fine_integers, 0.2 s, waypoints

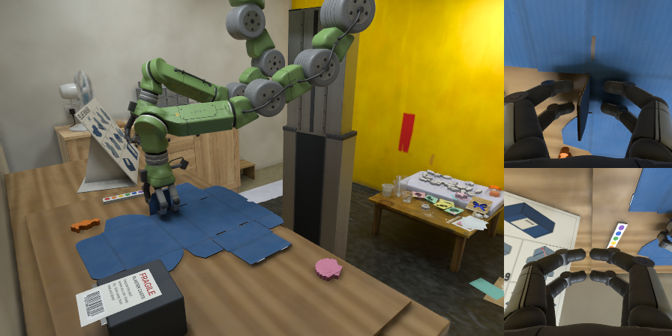R 499 -323 154, 42 -6 -91, 14 99 0, 4, tips 18 -10 130, 18 10 131, -18 10 131, -18 -10 131. L 561 -77 19, -2 -7 -100, 13 99 -7, 39, tips 18 28 131, 18 -27 131, -18 -27 131, -18 27 131. Base. Camera 978 687 442, -68 -65 -34, -69 72 -2
49860,-32271,15426,1887,26985,-422,416,1842,-1001,13043,1842,1015,13052,-1842,989,13077,-1842,-1038,13071,56132,-7745,1903,-2064,-31212,1091,3879,1842,2768,13058,1842,-2712,13081,-1842,-2722,13060,-1842,2722,13115,0,0,0

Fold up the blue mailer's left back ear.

49836,-32254,15444,1885,26985,-430,425,1843,-998,13115,1842,1041,13068,-1842,1038,13117,-1842,-1018,13102,56105,-7682,2828,-2065,-31213,1093,3895,1842,2761,13059,1842,-2723,13072,-1842,-2733,13051,-1842,2732,13106,-11,-8,-6
